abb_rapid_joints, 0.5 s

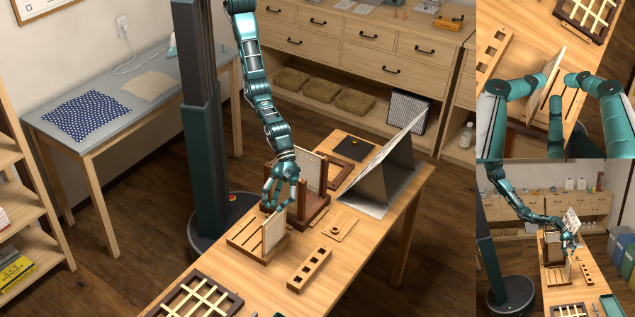R joints 62 35 62 4 -46 128, 323 -581 226, -23 -52 -82, -91 40 0, 27, tips 0 -22 152, 18 11 152, -19 11 152. Torso joints 841. Base. Camera 569 -1746 1407, -23 74 -63, 97 25 -5
MoveAbsJ [61.8,35.4,61.7,3.9,-46.2,127.8], vmax, fine, tool0;
g_MoveTo 27.4;
Set_thumb [0.0,-22.5,152.4];
Set_index [18.3,10.6,152.3];
Set_middle [-19.4,11.2,152.5];
Set_torso [841.0];
Set_base [0.0,0.0,0.0];

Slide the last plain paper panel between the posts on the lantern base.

MoveAbsJ [61.5,36.0,54.7,3.6,-39.8,128.2], vmax, fine, tool0;
g_MoveTo 27.9;
Set_thumb [0.0,-22.3,152.4];
Set_index [18.9,10.1,152.3];
Set_middle [-18.9,10.5,151.8];
Set_base [0.2,0.0,0.0];
